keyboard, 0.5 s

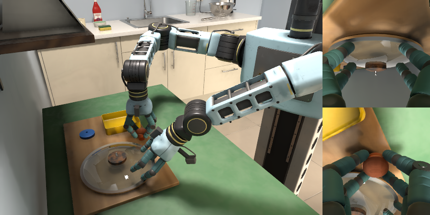R -80 467 679, 0 100 1, 100 0 -6, 19, tips 19 -18 130, 19 17 130, -19 17 130, -19 -18 130. L -59 464 522, -63 76 17, -25 0 -97, 64, tips 18 41 131, 19 -40 131, -19 -42 131, -19 41 131. Base. Camera 512, -1 48 88, 100 2 0

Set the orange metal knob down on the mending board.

R> z19 thumb 1 -16 3 index 0 21 5 middle -1 22 5 ring -1 -20 5 L> z3
